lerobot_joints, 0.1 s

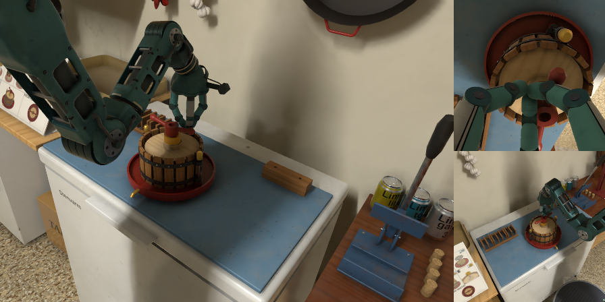R joints 1 16 112 -15 -91 -160, 501 -34 182, 0 1 -100, -90 44 0, 2, tips 0 -11 153, 5 3 151, -9 5 152. Torso joints 811. Base. Camera -188 -418 611, 78 30 -54, 41 -91 8
{"j1.pos": 0.8, "j2.pos": 16.3, "j3.pos": 112.0, "j4.pos": -15.4, "j5.pos": -91.0, "j6.pos": -160.0, "grip.pos": 1, "thumb_x.pos": 0.0, "thumb_y.pos": -11.0, "thumb_z.pos": 152.8, "index_x.pos": 5.2, "index_y.pos": 3.0, "index_z.pos": 150.7, "middle_x.pos": -9.4, "middle_y.pos": 5.4, "middle_z.pos": 152.4, "t1.pos": 811.4, "forward.pos": 0.0, "left.pos": 0.0, "turn_left.pos": 0.0}

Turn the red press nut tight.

{"j1.pos": 1.4, "j2.pos": 10.5, "j3.pos": 120.2, "j4.pos": -15.3, "j5.pos": -93.2, "j6.pos": -161.4, "grip.pos": 3, "thumb_x.pos": 0.0, "thumb_y.pos": -10.0, "thumb_z.pos": 152.8, "index_x.pos": 10.3, "index_y.pos": 6.0, "index_z.pos": 152.7, "middle_x.pos": -9.1, "middle_y.pos": 5.7, "middle_z.pos": 152.3, "t1.pos": 811.2, "forward.pos": -0.1, "left.pos": 0.0, "turn_left.pos": 0.0}
